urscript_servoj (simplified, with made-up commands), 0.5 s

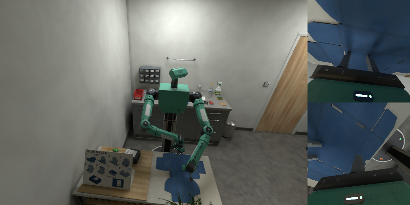R joints 67 5 -103 87 -113 75 -44, 468 88 937, 0 0 -100, -74 -68 0, 0. L joints 61 15 -86 45 88 -94 31, 608 163 898, -50 0 -87, 0 -100 0, 49. Torso joints 852. Base. Camera 1514 -88 2122, -87 -8 -49, -10 99 2
right: servoj([1.1652, 0.0902, -1.8010, 1.5256, -1.9799, 1.3052, -0.7764])
right: rq_move(255)
left: servoj([1.0680, 0.2564, -1.5078, 0.7860, 1.5352, -1.6321, 0.5340])
left: rq_move(141)
set_torso([0.852])
set_base([0.000, 0.000, 0.0000])

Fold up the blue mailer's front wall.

right: servoj([1.0134, -0.0076, -1.7582, 1.5622, -2.1307, 1.4092, 0.0810])
left: servoj([1.0577, 0.2469, -1.5145, 0.7682, 1.5253, -1.6137, 0.5285])
left: rq_move(138)
set_base([0.000, 0.000, 0.0001])
